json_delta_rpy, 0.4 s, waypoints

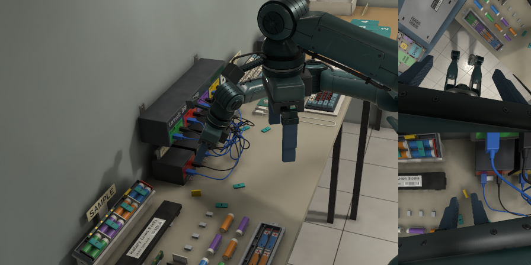R 593 -336 144, 42 -12 -90, -27 -96 0, 24. L 454 102 466, 0 0 -100, 0 -100 0, 110. Base. Camera 602 806 915, -1 -85 -52, -100 6 -7

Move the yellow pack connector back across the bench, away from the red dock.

{"right": {"position": {"x": 14.7, "y": 2.3, "z": -95.7}, "rotation": {"roll": -0.9, "pitch": -3.9, "yaw": 12.0}}, "left": {"position": {"x": 0.0, "y": 0.1, "z": 0.0}}, "base": {"forward": 0.1, "left": -0.1, "turn_left": 0.0}}
